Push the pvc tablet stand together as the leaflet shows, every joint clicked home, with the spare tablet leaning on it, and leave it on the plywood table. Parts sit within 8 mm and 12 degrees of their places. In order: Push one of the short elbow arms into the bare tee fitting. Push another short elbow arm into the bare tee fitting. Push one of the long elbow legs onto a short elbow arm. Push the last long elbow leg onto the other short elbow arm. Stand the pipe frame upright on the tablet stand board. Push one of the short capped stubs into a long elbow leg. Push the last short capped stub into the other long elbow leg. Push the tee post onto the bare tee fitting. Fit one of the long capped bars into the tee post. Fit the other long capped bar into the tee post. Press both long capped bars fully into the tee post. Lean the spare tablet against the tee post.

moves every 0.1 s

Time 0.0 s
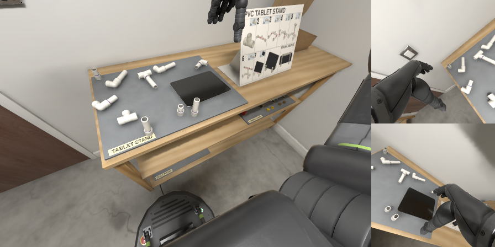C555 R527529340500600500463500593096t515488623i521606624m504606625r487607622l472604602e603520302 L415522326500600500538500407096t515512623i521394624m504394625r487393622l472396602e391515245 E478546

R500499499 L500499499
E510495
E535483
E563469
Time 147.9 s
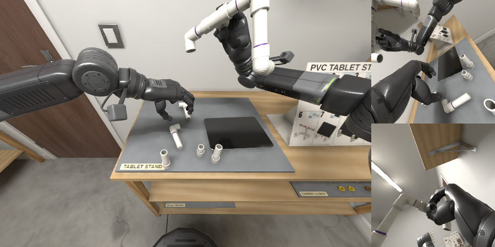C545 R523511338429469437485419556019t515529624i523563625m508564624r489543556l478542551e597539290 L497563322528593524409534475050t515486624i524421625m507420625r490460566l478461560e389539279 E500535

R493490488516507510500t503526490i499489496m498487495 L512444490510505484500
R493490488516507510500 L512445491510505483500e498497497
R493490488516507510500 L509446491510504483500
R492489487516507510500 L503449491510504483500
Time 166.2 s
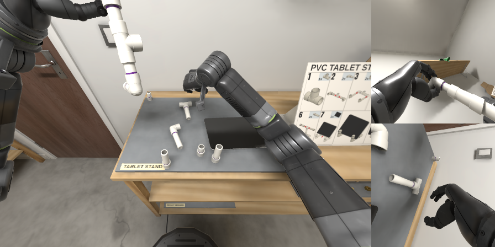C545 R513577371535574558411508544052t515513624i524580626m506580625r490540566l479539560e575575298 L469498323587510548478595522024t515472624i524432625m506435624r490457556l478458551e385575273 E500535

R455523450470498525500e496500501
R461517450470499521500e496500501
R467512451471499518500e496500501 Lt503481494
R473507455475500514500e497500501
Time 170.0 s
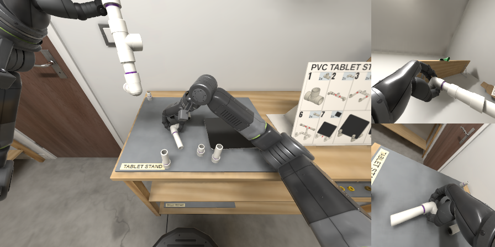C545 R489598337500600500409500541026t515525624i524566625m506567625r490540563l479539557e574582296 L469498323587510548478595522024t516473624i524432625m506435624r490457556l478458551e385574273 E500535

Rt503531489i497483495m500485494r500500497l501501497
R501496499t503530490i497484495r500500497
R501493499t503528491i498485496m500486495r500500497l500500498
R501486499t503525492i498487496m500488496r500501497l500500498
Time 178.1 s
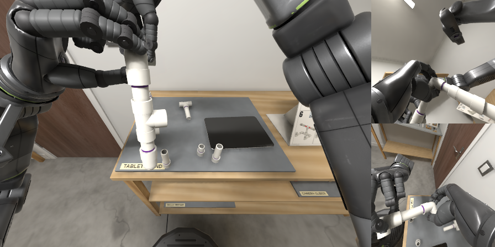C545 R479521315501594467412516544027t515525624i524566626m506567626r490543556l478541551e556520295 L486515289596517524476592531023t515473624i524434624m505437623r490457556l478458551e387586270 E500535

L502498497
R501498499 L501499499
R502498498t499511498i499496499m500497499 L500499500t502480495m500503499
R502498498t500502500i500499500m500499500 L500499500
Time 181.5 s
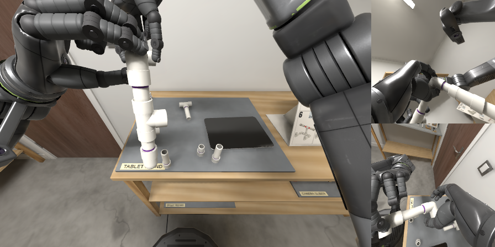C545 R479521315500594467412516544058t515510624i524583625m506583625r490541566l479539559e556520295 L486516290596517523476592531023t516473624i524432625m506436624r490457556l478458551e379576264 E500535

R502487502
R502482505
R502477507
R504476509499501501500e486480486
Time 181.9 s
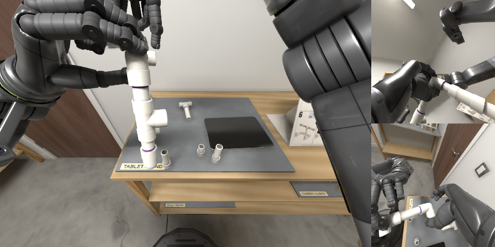C545 R479515317500594467412516544058t515510624i524583625m506583625r490541566l479539559e552515292 L486516290596517523476592531023t516473624i524432625m506436624r490457556l478458551e379576264 E500535

R511481512496503504500e495484491
R518487515493505507500t500503500i500497500m500497500e505495498 L501498500
R526494519489507510500t500505500i500495500m500495500e515508506 L501495504
R529498520487509511500t500505500i500495500e521513509 L500492510501499500500
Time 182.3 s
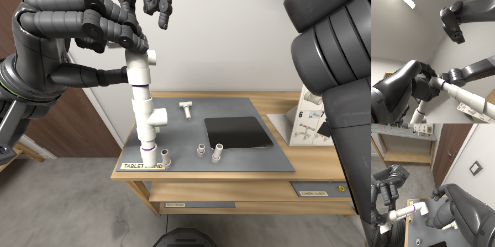C545 R485509323491591459413513548053t515512624i524581625m506581625r490541566l479539559e553513291 L486515291596517523476592531024t516473624i524432625m506436624r490457556l478458551e379575265 E500535

R531501521485510512500i500498500m500499500 L498485521501498500500e507496513
R530501520486509512500t501512499i499494500m500495499r500500498l500500499 L496479530501497501500e513496520
R531502520486509512500t500501500i500499500m500499500r500499500l500500501 L495474538501496501500e519496526
R531501519486510512500t500508499i500495499m500495499r500500499l500500499 L494472542501495501500e523496529
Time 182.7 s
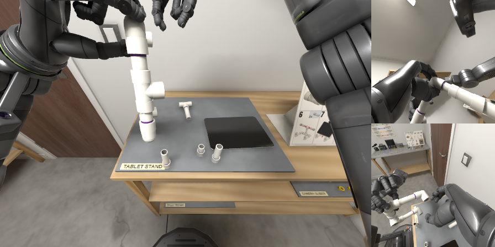C545 R495510331470578445418509557040t515521624i523576625m506577625r490540565l479539559e563520294 L484508302595517527474591532023t516473624i524432625m506436624r490457556l478458551e383574271 E500535

R531502519485510511500t500496500i500502500m501501500r500500501l500500501 L494471543501495500500e526495530
R530502519485509511500i500502500 L494473543501495500500e524491527
R525503519486509512500m500502501 L493479544501495501500e520489521
R518508518486509512500 L493488545501494501500e517491517
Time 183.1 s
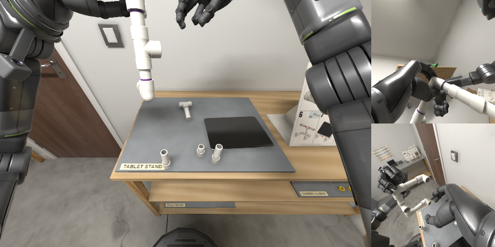C545 R506510339451559436425509565045t515518624i523577625m507577625r490540566l479539560e571527296 L481498320593518533472591531023t516473624i524432625m506436624r490457556l478458551e393570282 E500535

R507512518486509512500 L493500546502494501500e516498514
R498517519486509512500 L493510547502494501500e516504512
R491519518486510512500 L493516547501495500500t501485496i498510497m500503499e516506510
R489520517486510512500 L493518546501495500500
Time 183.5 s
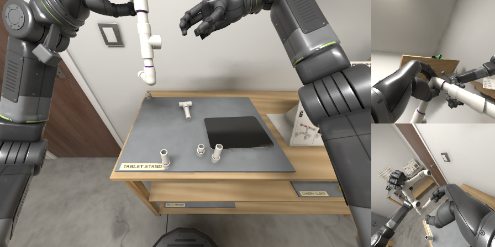C545 R505516347435537434432511573045t515517624i523577625m506577625r490540566l479539560e575538298 L478501340590518540469590530024t516473624i524432625m506436624r490457556l478458551e399570287 E500535

R489520517486509512500 L494518542501495501500
R488521517486509512500 L495516538501495501500
R488521518485510512500 L496511528
R488520517485510511500 L498507518501498500500t501484495i498511497
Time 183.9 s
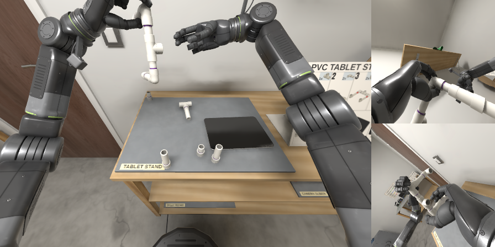C545 R500523355423512438440516578045t515517624i523577625m506577625r490540566l479539560e577551300 L475508356587518545467590529024t516473624i524432625m506436624r490457556l478458551e405572290 E500535

R488519516486509511500 L499502508
R487517512488508511500 L500500501500499501500
R484513506491507509500 L500498498t500483495m500504498
R483507500493505506500 Lt500482495i498512497m500505498
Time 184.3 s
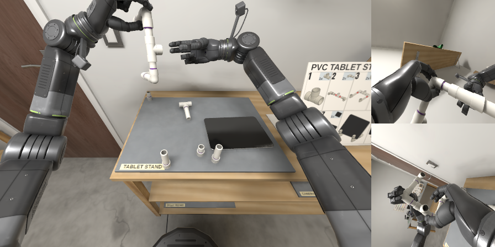C545 R494530361416491447446521582045t515517624i523577625m506577625r490540566l479539560e577562300 L475509358587518546466589529023t516472624i524432625m506436624r490457556l478458551e406572291 E500535

R486501495 Lt501481494
R490500494
hold
R498499498
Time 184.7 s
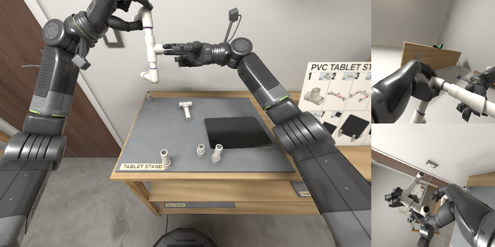C545 R490530360415487449447523582045t515517624i523577625m506577625r490540566l479539560e577565300 L475509358587518546466589529023t516472624i524432625m506436624r490457556l478458551e406572291 E500535

hold
hold
Lt500482495
R500498497
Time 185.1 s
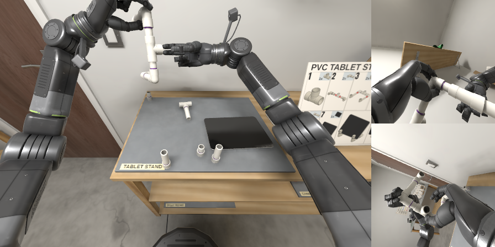C545 R489530360415487449447523582045t515517624i523577625m506577625r490540566l479539560e576565300 L475509358587518546466589529023t516472624i524432625m506436624r490457556l478458551e406572291 E500535

R497498495
R493498493499500500500e501498500
R490497491498499500500
R489496490 Lt500483495i498511497m500504499
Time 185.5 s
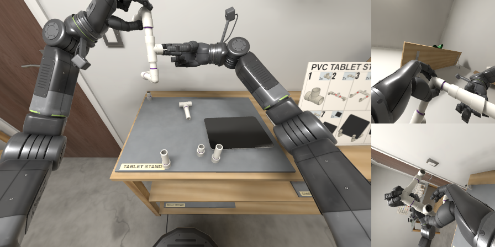C545 R487530358415487449447524581045t515517624i523577625m506577625r490540566l479539560e577564300 L475509358587518546466589529023t516472624i524432625m506436624r490457556l478458551e406572291 E500535

R489496490
R491497493
R494498495
R496498496
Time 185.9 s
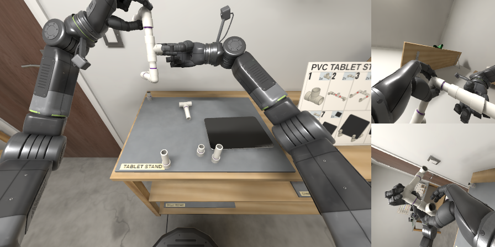C545 R483529355415486448447524581045t515517624i523577625m506577625r490540566l479539560e576564300 L475509358587518546466589529023t515472624i524432625m506436624r490457556l478458551e406572291 E500535

hold
hold
hold
Rt500506500i500495500m500494500
Rt500511500i500489500m500489500
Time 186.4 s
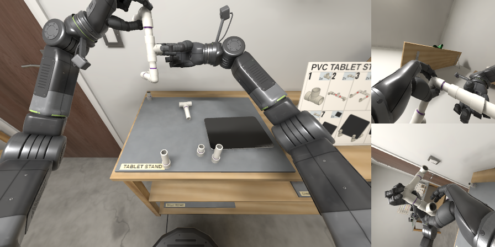C545 R482529355415486448447524581043t515518624i524576625m506576625r490540566l479539560e576564300 L475509358587518546466589529023t515472624i524432625m506436624r490457556l478458551e406572291 E500535

Rt500511500i500489500m500488500
Rt500510500i500489500
Rt500502500i500496500m500495500
Rt500499500i500501500m500498499
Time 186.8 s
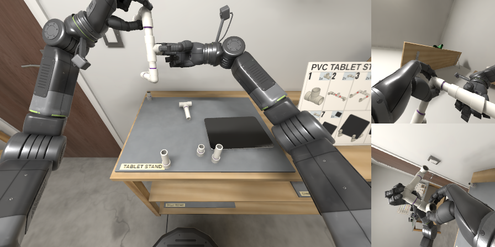C545 R482529355415486448447524581023t515528624i524565626m506566626r490540566l479539560e576564300 L475509358587518546466589529023t516472624i524432625m506436624r490457556l478458551e406572291 E500535

Rt501511497i499495498m500493497r500500499l500500499
Rt502524492i498489497m500488495r500500497l500500497 Lt500484496
Rt502524491i499489496l501500497
Rt501522492i499489497m499487495r500500497
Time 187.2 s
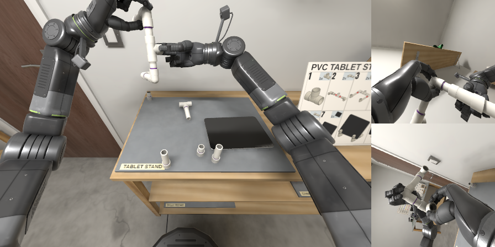C545 R482529355415486448447524581019t516530624i524564625m506565625r490540563l479539557e576564300 L475509358587518546466589529023t516472624i524432625m506436624r490457556l478458551e406572291 E500535

Rt501522493r500500497l501501498
Ri498489497l500500498
Rt501522492r500500497l500500498 Lt499485496i499510497m501503499
Rt501522493i498491497m500488495l500500498
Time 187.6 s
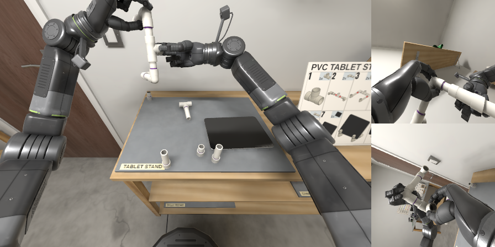C545 R482529355415486448447524581019t516529624i524563625m505564625r490540560l479540555e576564300 L475509358587518546466589529023t516473624i524432625m506436624r490457556l478458551e406572291 E500535

Rt501521493r500501497l500501498
hold
Rt501520493r500501498l500501498
hold
hold
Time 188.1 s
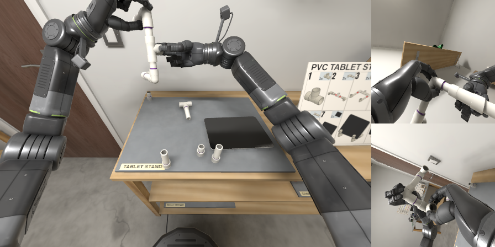C545 R482529355415486448447524581019t516529624i524563625m506564625r490541557l478541552e576564300 L475509358587518546466589529023t516473624i524432625m506436624r490457556l478458551e406572291 E500535

R501498498r499501499l500501499 Lt499488497i499507498m500502499
Lt500496499i499503499m500501499
Lt500501500i500499500m500499500
Lt500501500i500499500m500499500
Rt501522493r500501500 Lt499501500i500498500m500498500
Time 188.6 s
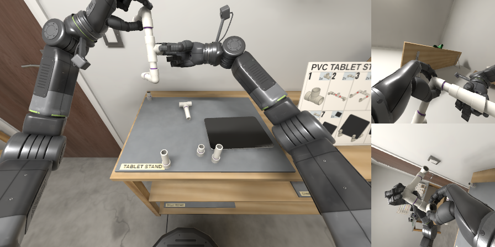C545 R482529355415486448447524581019t516529624i524563625m506564625r490542556l478542551e576564300 L475509358587518546466589529027t516475624i524431625m506435624r490457556l478458551e406572291 E500535

Lt499502500i500498500m500497500
Lt499506500i500494501m500492501r500501501l500501501
Lt499512500i500489501m500487501r500501502
Lt499516499i500487500m500486501r500502506l501502505
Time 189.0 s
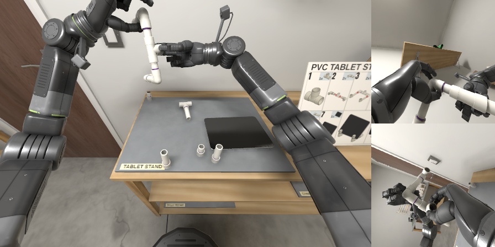C545 R482529355415486448447524581019t517529624i523563625m505564625r490543556l478542551e576564300 L475509358587518546466589529046t515484625i524422626m506424625r490458557l478459552e406572291 E500535

Lt500510500i499493500r500501504l501501504
Lt500503500m500495500r500501507l501501506
Lr500501505
Lr500501503l500501503
